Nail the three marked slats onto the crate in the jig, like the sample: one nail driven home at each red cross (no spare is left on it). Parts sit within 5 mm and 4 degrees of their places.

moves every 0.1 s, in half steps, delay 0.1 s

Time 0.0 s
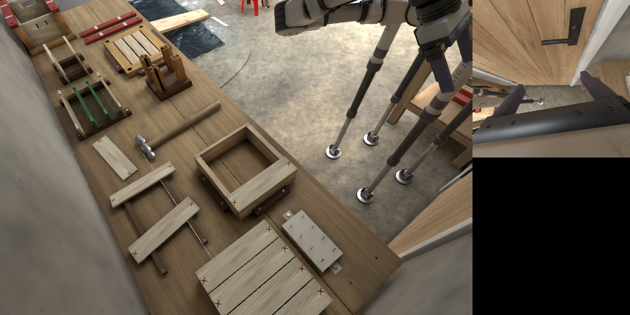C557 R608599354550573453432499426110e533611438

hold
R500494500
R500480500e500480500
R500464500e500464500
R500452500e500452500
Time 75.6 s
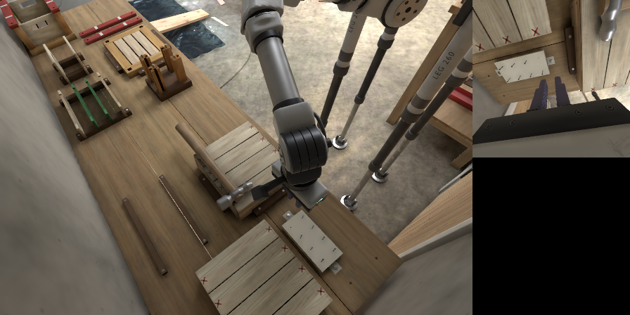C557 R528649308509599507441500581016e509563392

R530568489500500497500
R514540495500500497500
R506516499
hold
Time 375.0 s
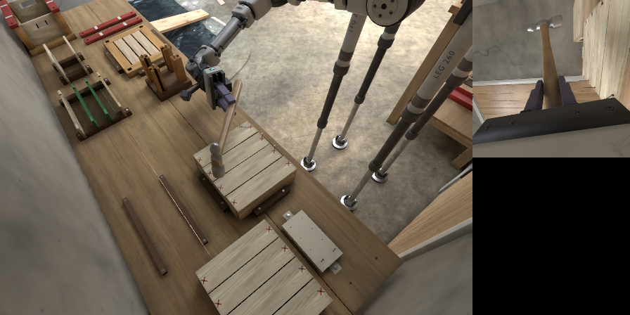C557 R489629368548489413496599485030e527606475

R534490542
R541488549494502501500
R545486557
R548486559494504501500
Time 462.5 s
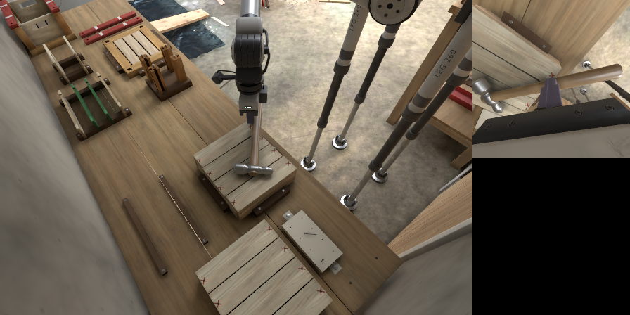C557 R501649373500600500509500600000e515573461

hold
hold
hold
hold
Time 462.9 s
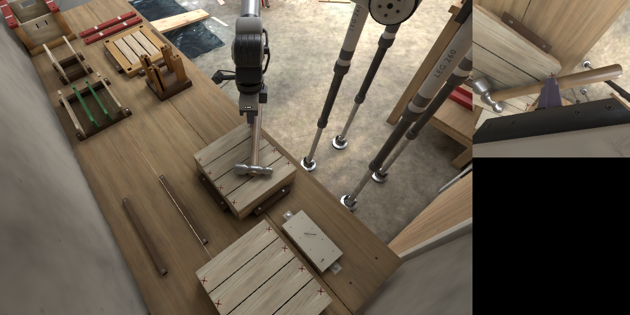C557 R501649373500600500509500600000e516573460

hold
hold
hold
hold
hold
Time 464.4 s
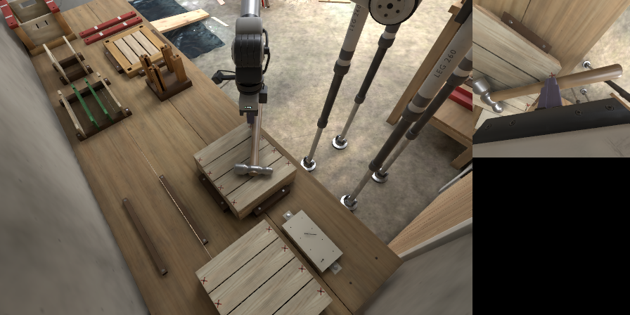C557 R501649373500600500509500600000e516573460

R500510503
R502506501500500500500
R500504500
hold
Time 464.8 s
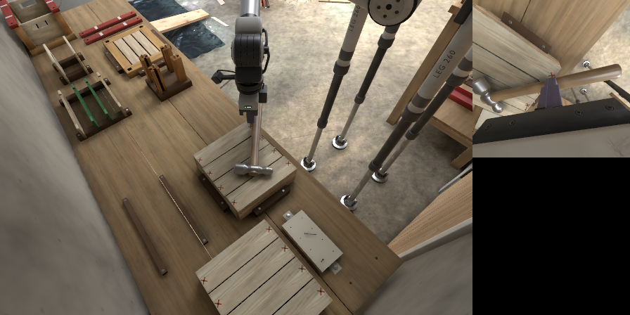C557 R501649373500600500509500600000e516572461

hold
hold
hold
R502514501
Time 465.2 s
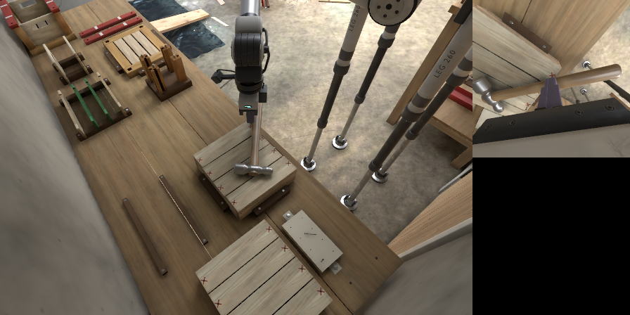C557 R501649373500600500509500600000e516572461

R503518502
R502524504501502498500
R502528504502502497500
R500532503
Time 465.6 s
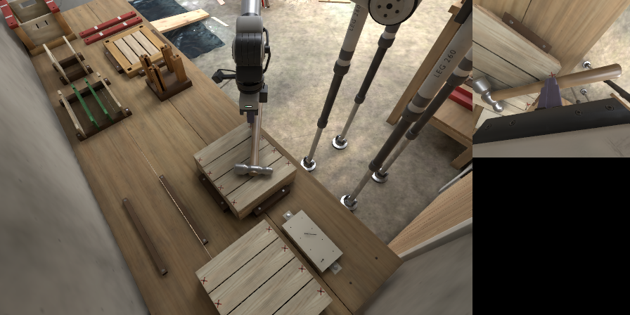C557 R501649373500600500510500600000e516572461

R502534504
hold
R502532504
hold
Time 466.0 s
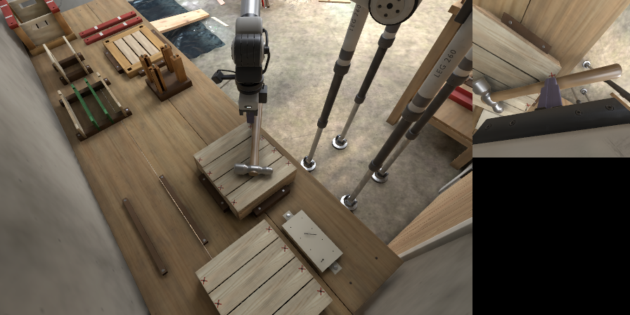C557 R501649373500600500510500599000e516572461

hold
hold
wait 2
R503534502
hold
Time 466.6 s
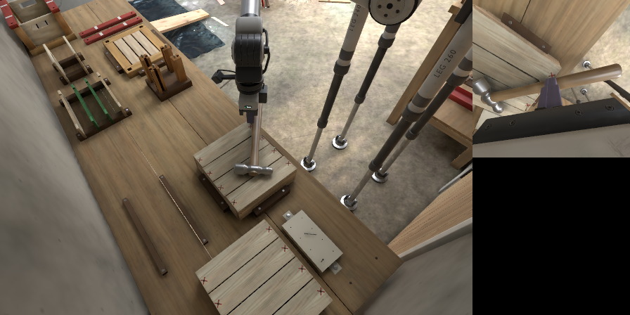C557 R501649373500600500510500599000e516572461

hold
hold
hold
hold
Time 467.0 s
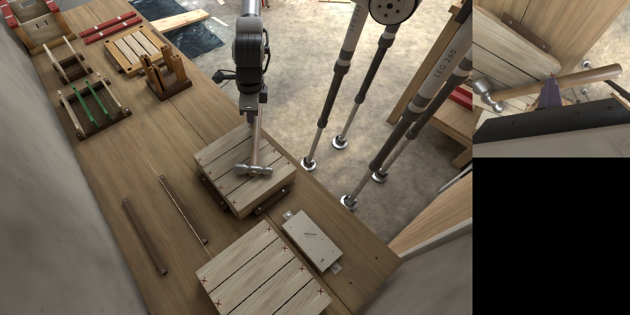C557 R501649373500600500510500599000e516572461

hold
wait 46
R500534503
R500536503
hold
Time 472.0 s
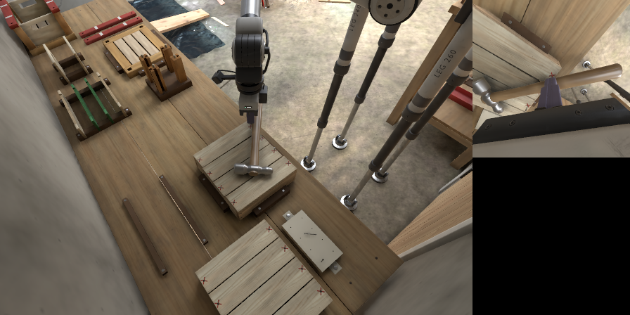C557 R501649373500600500510500599000e516573461

R502536504
hold
hold
hold
R502536504502500494500
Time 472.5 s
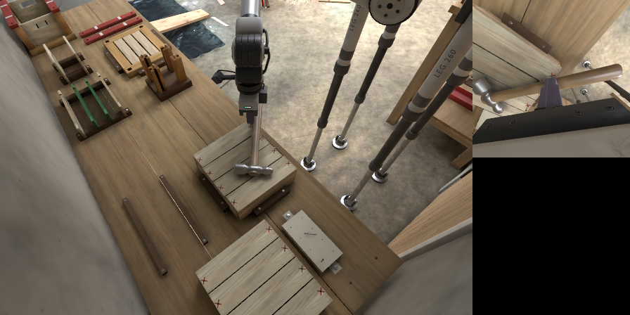C557 R501649373500600500510500599000e516573460

hold
R502536504502500497500
hold
hold
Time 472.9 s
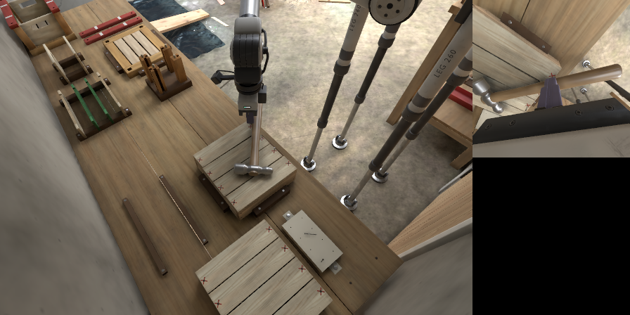C557 R501649373501600500510500600000e516573460

hold
R502526501
R502516501501500498500
R503510500500500500500
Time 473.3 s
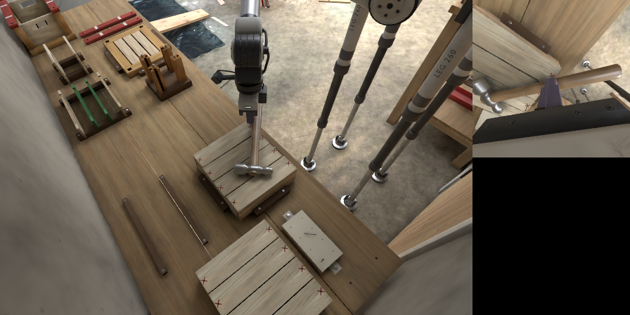C557 R501649373501600501510499600000e516573460

R503506500
R500506500
R500508500498500499500
hold
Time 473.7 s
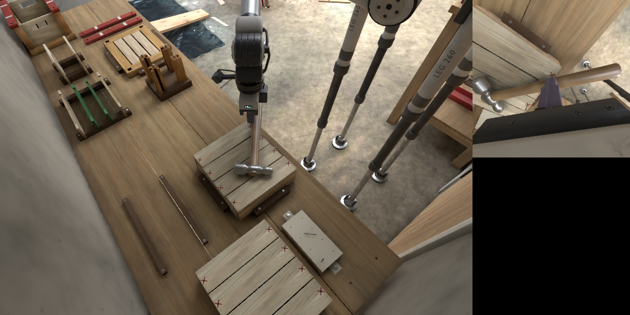C557 R501649373500600500510500600000e516572461

R502508501
hold
hold
R500512503
R500518503501500498500
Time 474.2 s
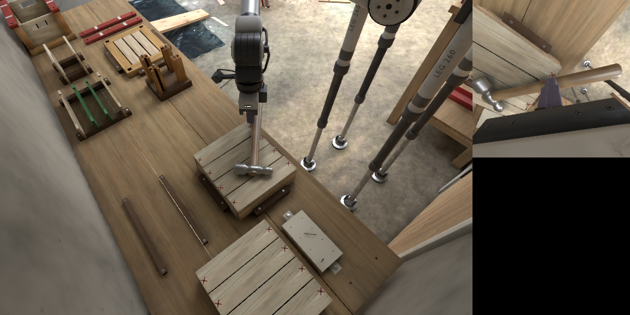C557 R501649373500600499510501600000e516572461

R502524504
R502528504502500497500
R502532504
R502534504
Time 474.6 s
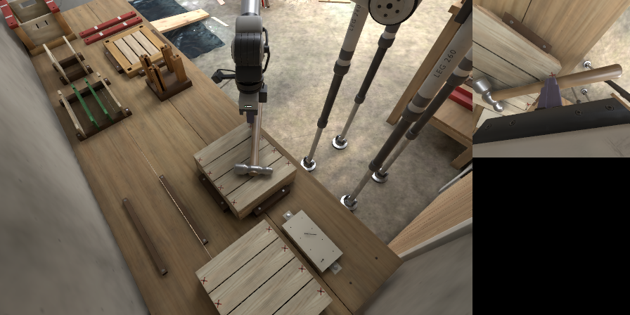C557 R501649373500600499509501600000e516572461

hold
hold
hold
hold
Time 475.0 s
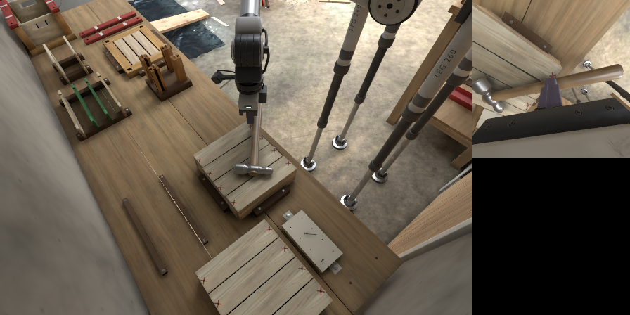C557 R501649372500600499509501600000e516573461

hold
hold
R504532505
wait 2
R503532507
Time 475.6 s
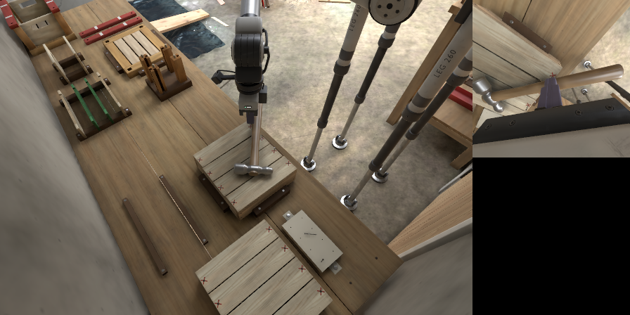C557 R501649372500600499509501600000e516573461

hold
hold
hold
hold
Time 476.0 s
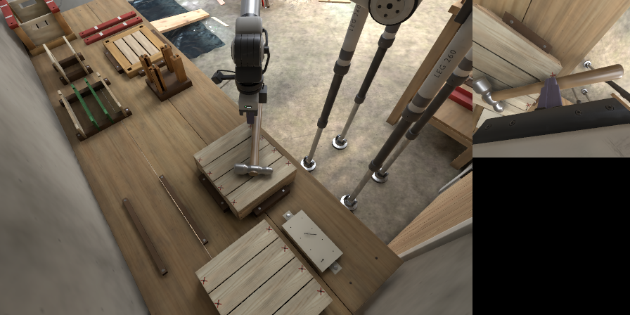C557 R501649372500600499509501600000e516573461

hold
hold
hold
hold
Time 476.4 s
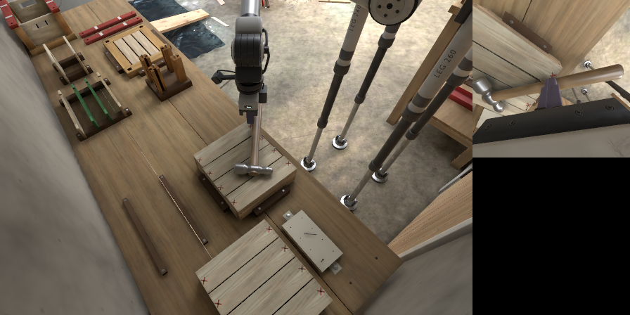C557 R501649372500600499509501600000e516573461

hold
hold
hold
hold
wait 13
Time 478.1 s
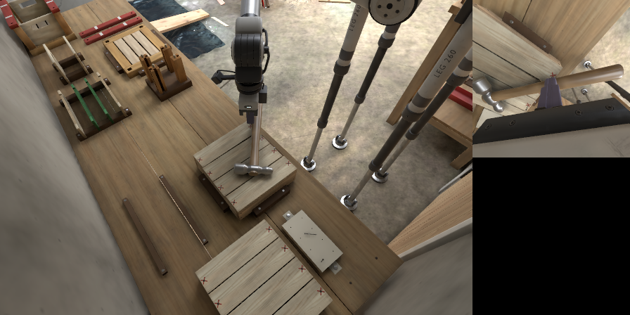C557 R501649372500600499509501600000e516573461

hold
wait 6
R503534507505502496500
hold
R503536507
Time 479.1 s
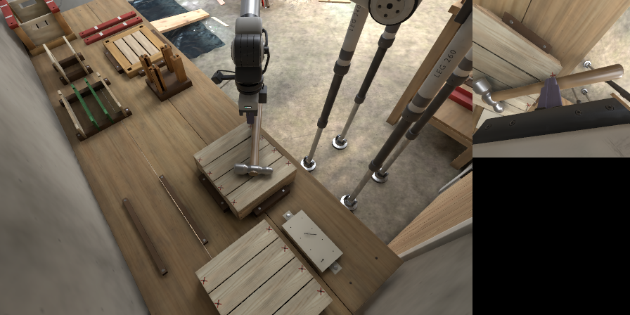C557 R501649372500600500510500600000e516573461

hold
hold
hold
hold
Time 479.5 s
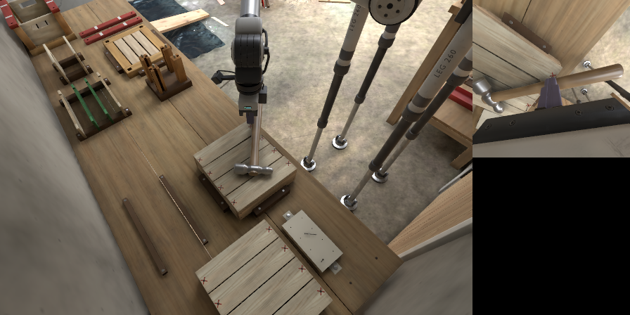C557 R501649372500600500510500600000e516573460

hold
hold
hold
R503526507502500497500
R504516505501500498500
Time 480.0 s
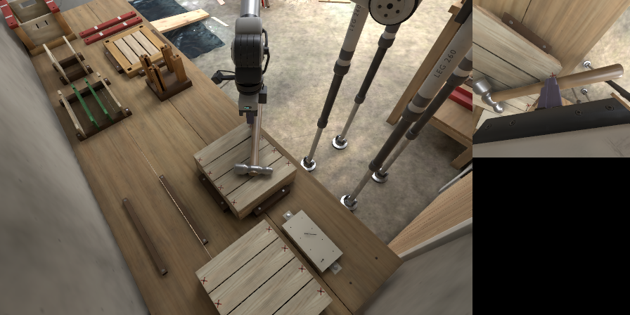C557 R501649372500600500510500600000e516573460

R502510504
R502506501
R502506501
R502506501500500500500
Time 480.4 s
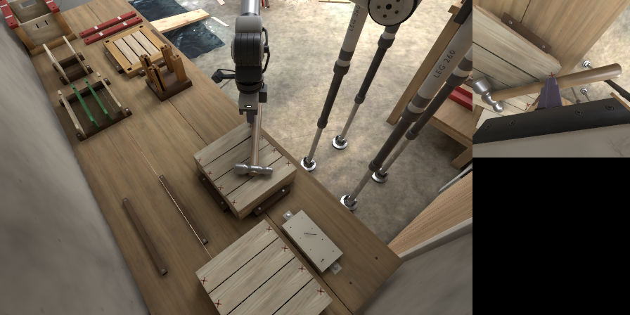C557 R501649373500600500510500600000e516572461

hold
hold
hold
R500514500501500498500
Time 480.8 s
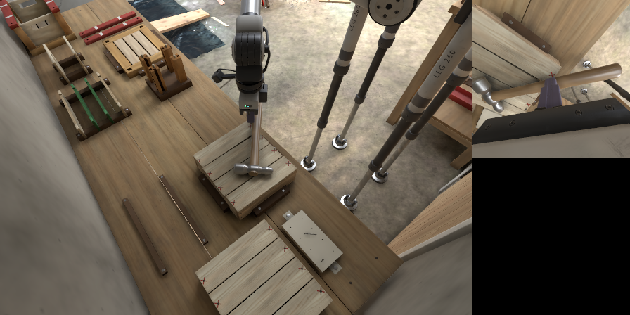C557 R501649373500600499510501600000e516572461

R499518502
R500524503502500497500
R502528504
R504532505
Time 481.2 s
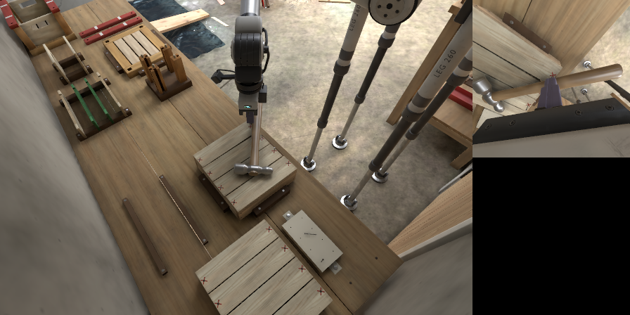C557 R501649372500600499510500600000e516572461

R504534505
hold
hold
hold
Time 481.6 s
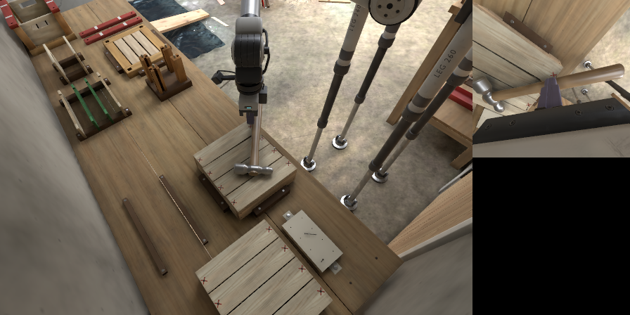C557 R501649372500600499509501600000e516572461

hold
hold
R502530511
hold
hold
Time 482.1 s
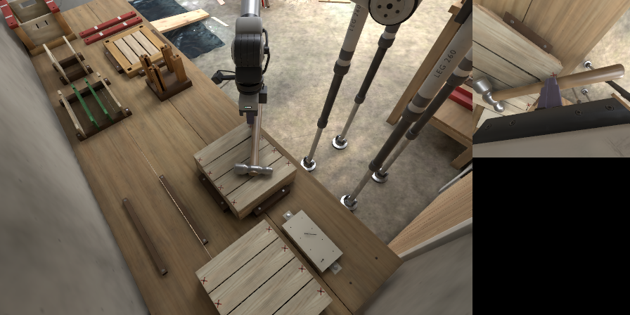C557 R501649372500600499509501600000e516573461

R503530510
hold
hold
hold
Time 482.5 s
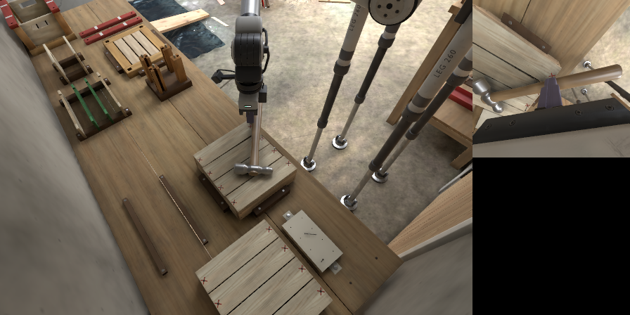C557 R501649373500600499510501600000e516572461

hold
hold
R503532502
hold
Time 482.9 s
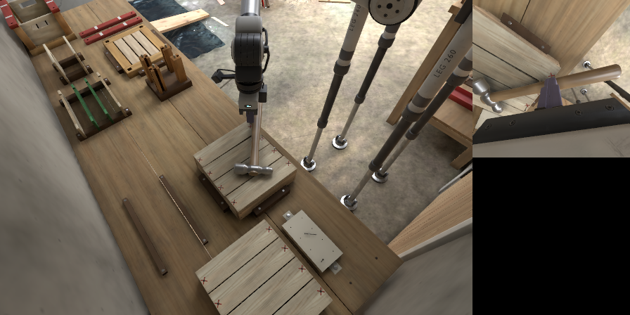C557 R501649373500600500510500600000e516572461

hold
hold
hold
hold
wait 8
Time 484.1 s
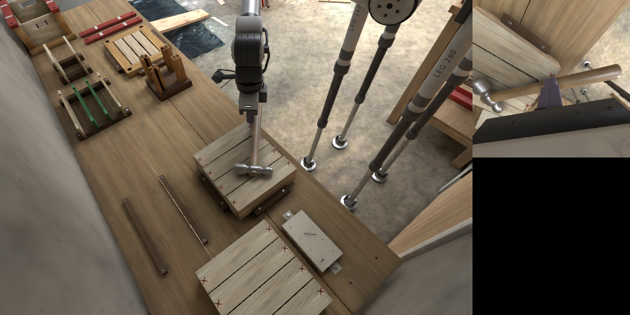C557 R501649373500600500510500600000e516572461

hold
hold
hold
hold
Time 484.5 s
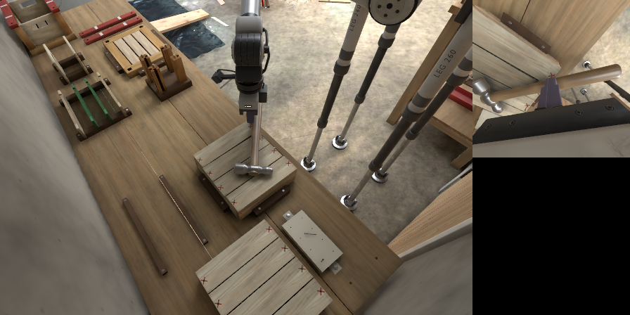C557 R501649373500600500510500600000e516572461

hold
hold
hold
hold
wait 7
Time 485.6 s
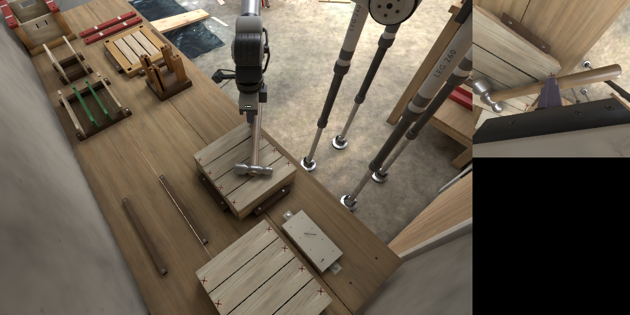C557 R501649373500600500510500600000e516572461

hold
hold
hold
hold
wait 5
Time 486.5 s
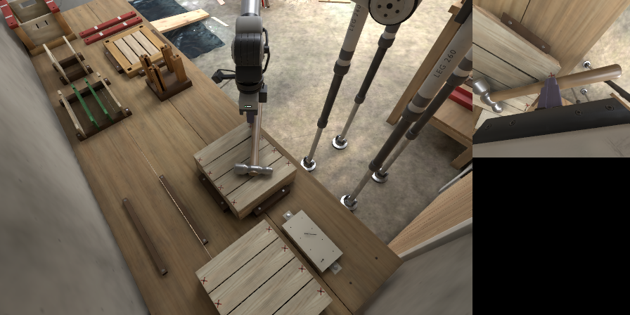C557 R501649373500600500510500600000e516572461

hold
hold
R500528503502500497500
hold
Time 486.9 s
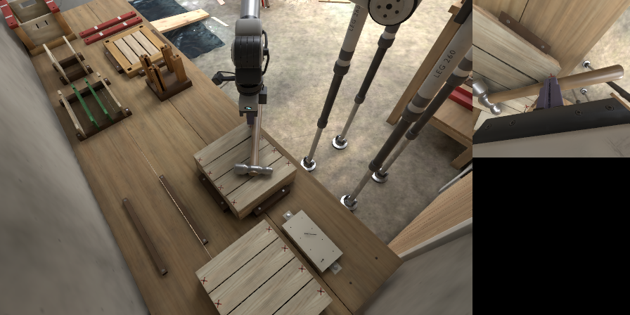C557 R501651373501600500510500600002e516573461

hold
hold
hold
R503518500
hold
R503520500
hold
R503522500
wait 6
R504510498
R502502497500500500500
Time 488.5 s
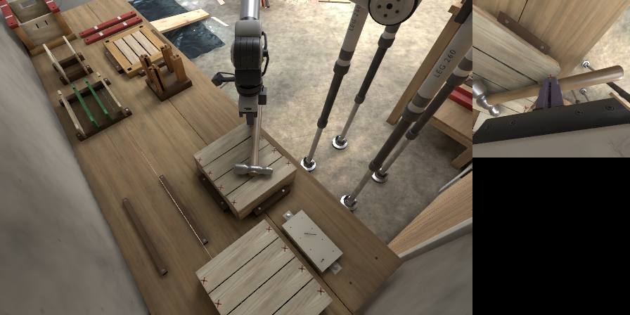C557 R501651373501600501510499600003e516573461

R502494497
R502488497497500500500
hold
hold
